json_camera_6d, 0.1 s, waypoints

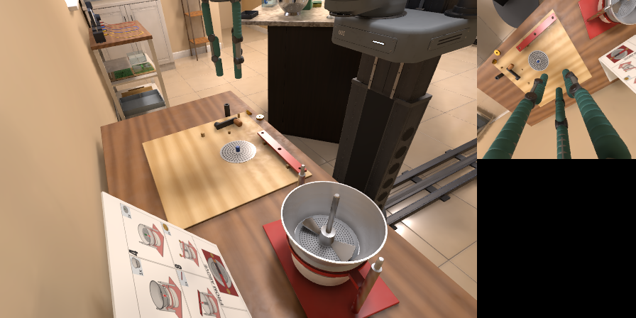R -16 -203 579, 7 78 63, 53 50 -68, 38. Camera 533, -7 -77 -63
{"arm": {"position": [-0.016, -0.203, 0.579], "rotation": [0.844, -0.383, 0.376, 0.531, 0.500, -0.684], "gripper": 0.038}}

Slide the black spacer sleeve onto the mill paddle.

{"arm": {"position": [-0.020, -0.210, 0.620], "rotation": [0.838, -0.393, 0.379, 0.541, 0.500, -0.677], "gripper": 0.041}}
